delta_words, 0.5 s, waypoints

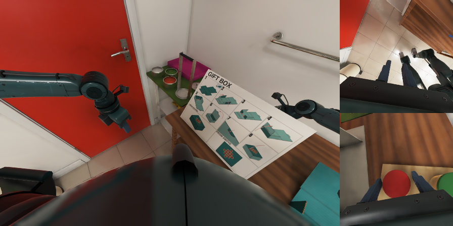R 458 502 383, -31 84 44, 82 0 57, 80. L -186 403 260, 8 100 0, 82 -6 -58, 30. Base. Head 5 50. Camera 1356, 0 77 64, 100 0 0

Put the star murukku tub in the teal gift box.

R right 1 down 14 away 1 tipaway 0 close 18 L away 1 tipaway 0 B500500500
